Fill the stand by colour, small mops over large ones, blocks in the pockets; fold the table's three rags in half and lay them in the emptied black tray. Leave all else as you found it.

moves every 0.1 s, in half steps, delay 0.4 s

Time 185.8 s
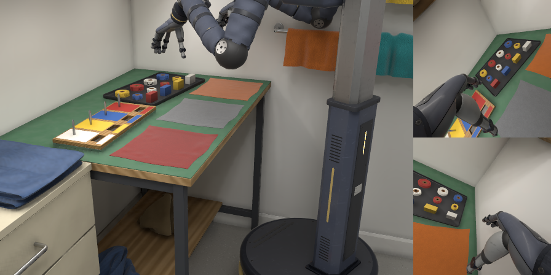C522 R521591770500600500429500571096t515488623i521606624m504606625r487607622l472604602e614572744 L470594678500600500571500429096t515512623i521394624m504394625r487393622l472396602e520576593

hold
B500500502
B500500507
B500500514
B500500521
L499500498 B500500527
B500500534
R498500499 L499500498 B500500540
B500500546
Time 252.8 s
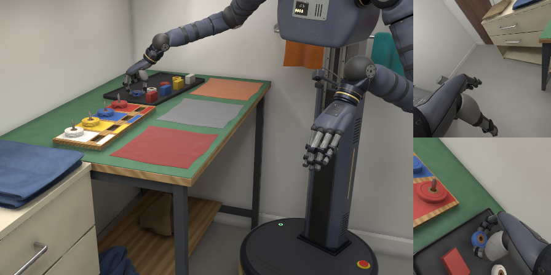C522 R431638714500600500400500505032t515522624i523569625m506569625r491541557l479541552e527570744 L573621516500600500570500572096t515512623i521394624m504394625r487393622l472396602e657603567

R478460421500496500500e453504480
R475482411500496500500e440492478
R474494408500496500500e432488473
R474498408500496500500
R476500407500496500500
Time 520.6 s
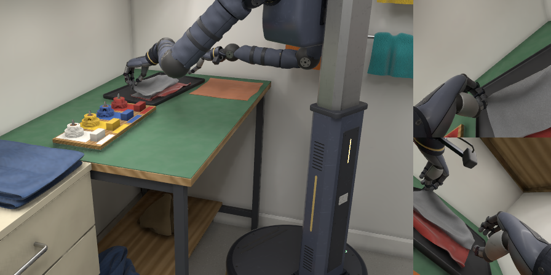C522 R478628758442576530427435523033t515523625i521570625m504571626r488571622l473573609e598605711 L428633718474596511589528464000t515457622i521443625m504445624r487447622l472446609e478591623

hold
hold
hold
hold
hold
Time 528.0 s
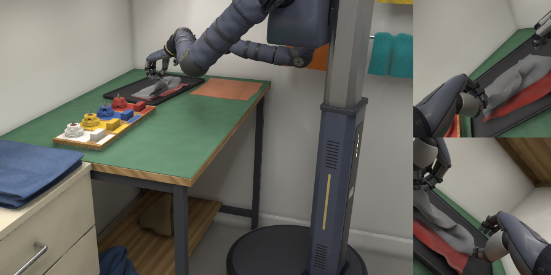C522 R472628761450584521419446524041t514519625i521575625m504575626r487575622l473577609e592606724 L451628717485599508587517453000t515457622i521444625m504445624r487447622l472446609e492590622

R463512500493490477500t500496500i500503500m500503500r500503500l500503500
R466512499496490478500t500497500i500503500m500503500r500503500l500503500
R472514497496490480500t500497500
R477516498497492482500
R483518499
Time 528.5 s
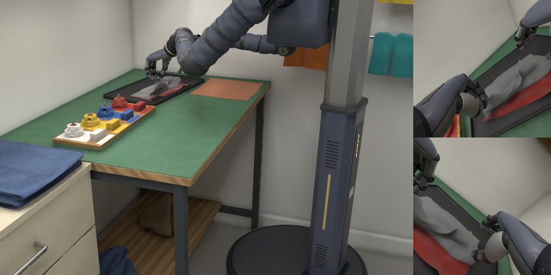C522 R462629763468594508409467523052t515513625i521581625m504581626r487581622l472584609e577596735 L451628717485599508587517453000t515457622i521444625m504445624r487447622l472446609e493590622

R487520497
R491520498500500500500
R496514499
R499508498
hold
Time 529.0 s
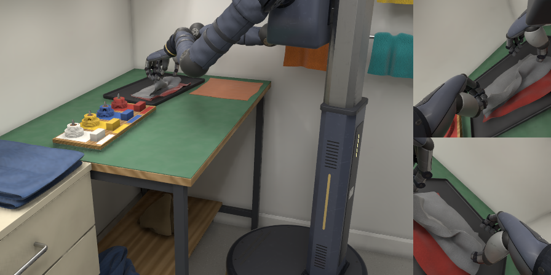C522 R456634763483599503403483517059t515510625i521583625m504584626r487584622l472587609e564588737 L451628717485599508587517453000t515457622i521444625m504445624r487447622l472446609e493590622

hold
hold
R499498504499500498500t500503500i500498500m500499500r500494500l500493500
R496496507499498496500t500508499i500496500m500498499
R491496505498498494500t500501500i500499500m500499500
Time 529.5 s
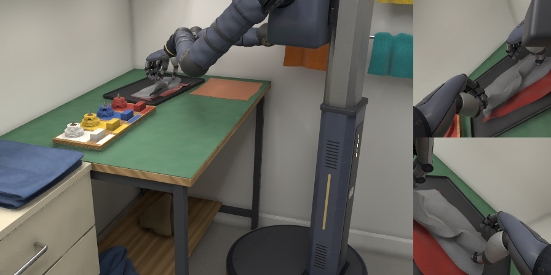C522 R454637763483599503403483517059t515510625i521583625m504584626r487584622l472587609e562588736 L451628717485599508587517453000t515457622i521444625m504445624r487447622l472446609e493590622

R490500503498500494500t500505500i500497500m500497500r500497500l500498500
R490506503500500494500t500502500i500497500m500497500
R492512502500500494500t500504500i500495500m500495500r500498500l500498500
R496516501498500494500i500496500m500495500l500499500
R498516501t500503500i500498500m500499500r500497500l500497500
R500514500501500498500t500509499i500496500m500499500r500496500l500496500
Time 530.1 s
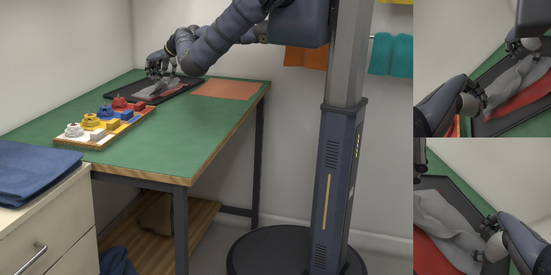C522 R453637764487599502402487516052t515514624i521581625m504582625r487578622l472579609e558585736 L451628717485599508587517453000t515457622i521444625m504445624r487447622l472446609e493590622

R500512500t500502500i500499500m500499500r500495500l500495500
R500510500t500505499i500496499m500496499r500496500l500496500
R500506500t500501500i500496500m500495500l500498500
R502502499m500495500
Rt500502501i500497501m500496501r500497500l500497500
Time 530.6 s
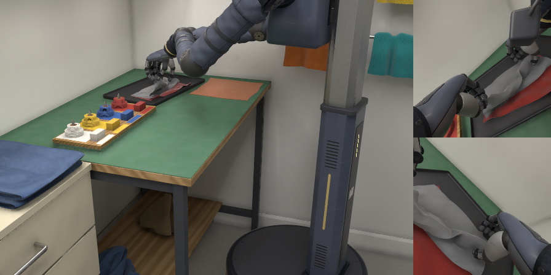C522 R452641764491600502402491516041t515520624i521575625m504577625r487574622l472576609e554583735 L451628717485599508587517453000t515457622i521444625m504445624r487447622l472446609e493590622

R504500501t500503500i500497500m500495500
R504500499m500499500r500495500l500495500
R504500499t500508498i500495499m500497499r500495500l500495500
Rt500504500i500495500m500495500r500495500
R504500499l501497500
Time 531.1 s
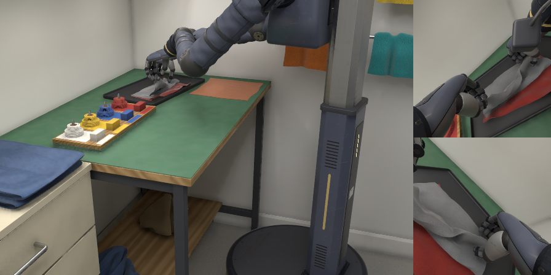C522 R452643764492600502402491516031t515524624i521570625m504571625r488569622l472572609e554583734 L451628717485599508587517453000t515457622i521444625m504445624r487447622l472446609e493590622

Rt500501501i500497500m500496500r500496500l501496500
R504500499t500502500i500496500m500495500
Rt500503500i500496500m500495500r500496500l500495500
R502500499t500504500i500496500m500495500
R502498499i500495500m500495500r500494500l500495500
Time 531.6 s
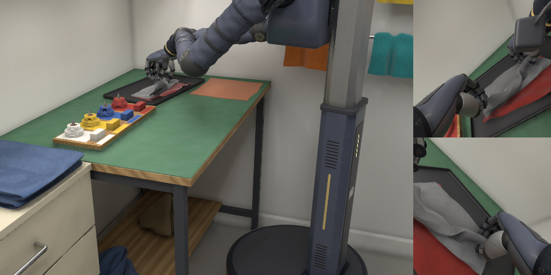C522 R453643764492600502402491516019t515530624i521563625m504564625r488562622l472564609e555584734 L451628717485599508587517453000t515457622i521444625m504445624r487447622l472446609e493590622

R504500499t500504500i500495500m500495500r500494500l500495500
R504500499t500504500i500495500m500495500r500494500l500495500
Rt500504500i500495500m500495500r500494500l500494500
Rt500505500i500494500m500495500r500494500l500494500
R500498500t500506500i500493499m500495500
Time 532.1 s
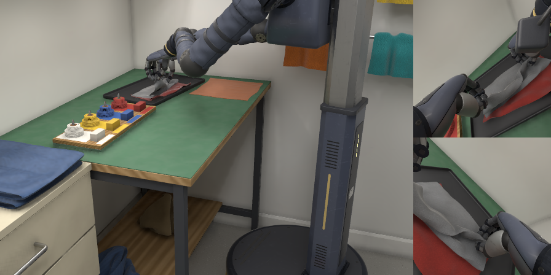C522 R454643764492600502402491516009t515534624i521558625m504557625r487557622l472558609e556584735 L451628717485599508587517453000t515457622i521444625m504445624r487447622l472446609e493590622

R500496500t500507500i500493498m500495500
R500490500i499495498m500498499
R502486499499500504500t501511497i499493498m500496498
R502486499t502518494i499491497m501493497
R502486499501500504500t503522492i499489495m501492496
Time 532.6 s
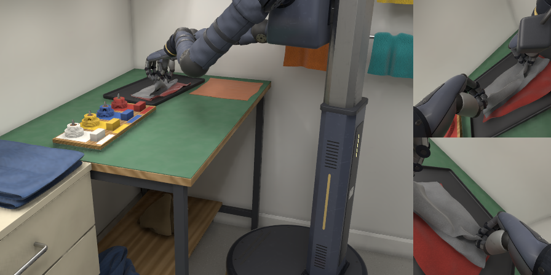C522 R454642764492600502402491516000t514537625i522553626m504550626r487547622l472549610e556585735 L451628717485599508587517453000t515457622i521444625m504445624r487447622l472446609e493590622

R500486500502500506500i498489496
R499492498
hold
hold
R502500499
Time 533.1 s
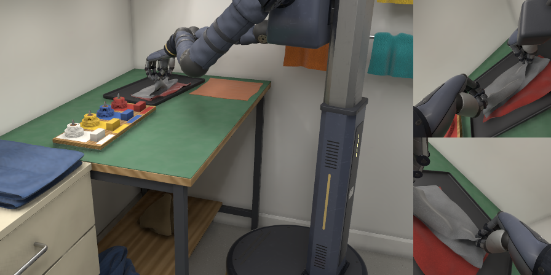C522 R454639764489599502402489516000t514537626i523550626m504550627r487547622l472549609e558586736 L451628717485599508587517453000t515457622i521444625m504445624r487447622l472446609e493590622

hold
hold
hold
hold
hold
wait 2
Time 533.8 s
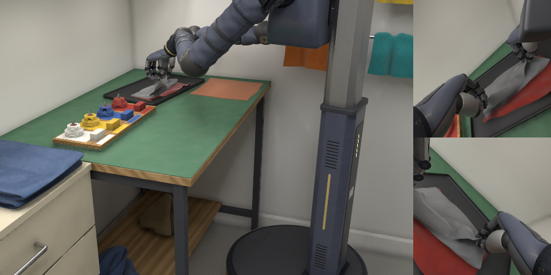C522 R454638763487599502402487516000t514537626i521550626m504550626r487547622l472549609e560586736 L451628717485599508587517453000t515457622i521444625m504445624r487447622l472446609e493590622

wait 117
R501492502502504506500 L493498498501498502500
R503482503501506510500 L487496497502496506500
R505476505501508512500 L484496496504494507500
R505474505503510512500 L482496495504494507500
R506476507503510512500 L480496495504494507500
R506478507502510514500 L478498496504494507500
R505480509502510514500 L479500498502496506500
R505482511504510513500 L481500499502496506500
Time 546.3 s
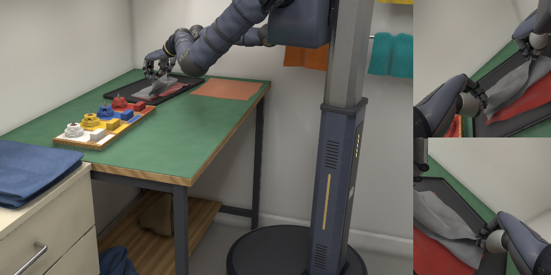C522 R455634764480598504404480521000t514537626i521550626m504550626r487547622l472549609e563589736 L448627717481598509588521456000t515457622i521444625m504445624r487447622l472446609e492590621

R505486511506510513500 L484500500502496506500
R507490509505508511500 L485502500501496504500
R504492507503506510500 L488500501503496503500
R504494507502506508500 L490500501503498503500
R504496505502506506500 L492500500
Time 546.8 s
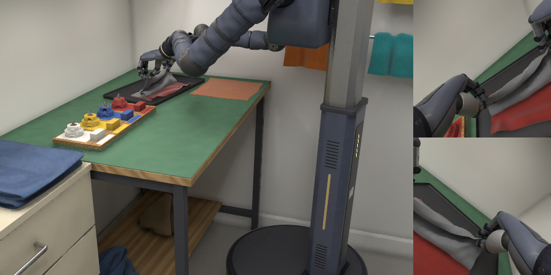C522 R456628767468594511411466529000t514537626i521550626m504550626r487547622l472549609e570594734 L442627716475596511588527461000t515457622i521444625m504445624r487447622l472446609e492590622

R503498503501504504500 L493500498501498502500
R501498502
hold
L500500500
hold
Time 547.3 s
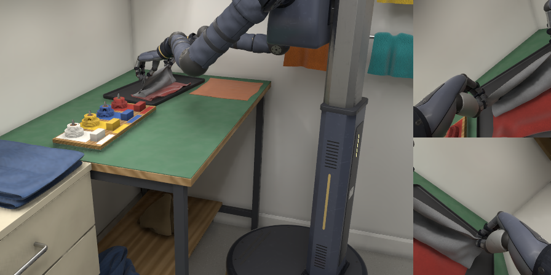C522 R457627769463592514414460533000t514537626i521550626m504550626r487547622l472549609e572596732 L439627717473595512588530463000t515457622i521444625m504445624r487447622l472446609e492589622

hold
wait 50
R506494498 L504492499
R509488495 L508482498501500502500
R513484494 L510474497
R517484493 L510472497501500504500
